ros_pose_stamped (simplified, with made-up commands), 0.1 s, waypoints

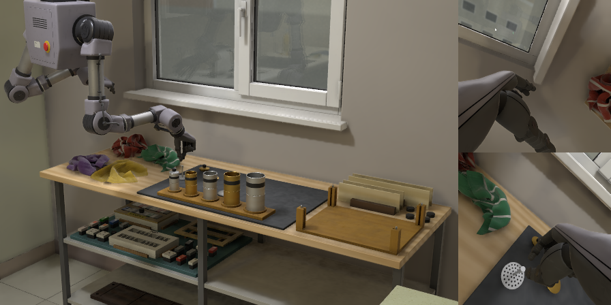R 409 -261 105, 1 0 -100, 94 34 1, 4, tips 15 32 124, 22 61 125, 5 43 74, -11 40 66, -27 38 59. L 380 337 285, 21 55 -81, -94 -10 -31, 96, tips 15 12 123, 26 -105 124, 5 -106 125, -16 -106 122, -40 -102 103. Base. Camera -1298 -2534 970, 63 72 -28, 76 -65 1
right_pose: {position: {x: 0.4094, y: -0.2613, z: 0.1048}, orientation: {x: 0.575, y: 0.818, z: 0.001, w: 0.003}}
right_gripper: {position: 0.0044}
right_thumb: {thumb_x: 0.0148, thumb_y: 0.0325, thumb_z: 0.1242}
right_index: {index_x: 0.0217, index_y: 0.0607, index_z: 0.1254}
right_middle: {middle_x: 0.0050, middle_y: 0.0431, middle_z: 0.0743}
right_ring: {ring_x: -0.0113, ring_y: 0.0398, ring_z: 0.0661}
right_little: {little_x: -0.0271, little_y: 0.0379, little_z: 0.0591}
left_pose: {position: {x: 0.3802, y: 0.3374, z: 0.2854}, orientation: {x: -0.735, y: 0.602, z: 0.100, w: 0.295}}
left_gripper: {position: 0.0960}
left_thumb: {thumb_x: 0.0150, thumb_y: 0.0120, thumb_z: 0.1231}
left_index: {index_x: 0.0259, index_y: -0.1054, index_z: 0.1244}
left_middle: {middle_x: 0.0050, middle_y: -0.1062, middle_z: 0.1253}
left_ring: {ring_x: -0.0161, ring_y: -0.1063, ring_z: 0.1217}
left_little: {little_x: -0.0397, little_y: -0.1020, little_z: 0.1032}
base: {forward: 0.0000, left: 0.0000, turn_left: 0.000}

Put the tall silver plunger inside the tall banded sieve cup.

right_pose: {position: {x: 0.4086, y: -0.2623, z: 0.0998}, orientation: {x: 0.573, y: 0.820, z: 0.002, w: 0.002}}
right_gripper: {position: 0.0116}
right_thumb: {thumb_x: 0.0148, thumb_y: 0.0265, thumb_z: 0.1242}
right_index: {index_x: 0.0217, index_y: 0.0667, index_z: 0.1254}
right_middle: {middle_x: 0.0050, middle_y: 0.0431, middle_z: 0.0744}
right_ring: {ring_x: -0.0113, ring_y: 0.0398, ring_z: 0.0662}
right_little: {little_x: -0.0274, little_y: 0.0378, little_z: 0.0587}
left_pose: {position: {x: 0.3804, y: 0.3372, z: 0.2860}, orientation: {x: -0.735, y: 0.603, z: 0.100, w: 0.295}}
base: {forward: -0.0005, left: 0.0000, turn_left: 0.000}
